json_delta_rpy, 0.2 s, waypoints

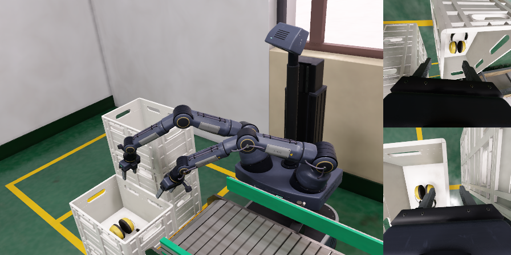R 478 -684 559, 0 -31 -95, -100 -1 0, 61. L 478 -408 560, 21 -52 -83, 97 0 25, 78. Camera 1352 715 1681, -62 -62 -48, -67 74 -10

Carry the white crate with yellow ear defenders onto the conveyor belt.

{"right": {"position": {"x": -0.1, "y": 0.5, "z": -17.4}, "rotation": {"roll": 0.1, "pitch": 0.1, "yaw": -0.5}, "grip": 0.45}, "left": {"position": {"x": 0.9, "y": 0.2, "z": -13.2}, "grip": 0.61}}
